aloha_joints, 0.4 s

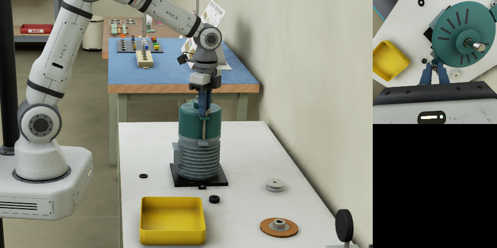R joints -20 16 105 0 59 -132, 513 169 970, 0 0 -100, 47 89 0, 14. Torso joints 407. Base. Camera 558 -1609 1531, -5 95 -32, 100 6 3
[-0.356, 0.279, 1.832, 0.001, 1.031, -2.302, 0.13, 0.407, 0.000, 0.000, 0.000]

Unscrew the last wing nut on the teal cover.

[-0.356, 0.278, 1.830, 0.001, 1.034, -2.907, 0.39, 0.407, 0.000, 0.000, 0.000]
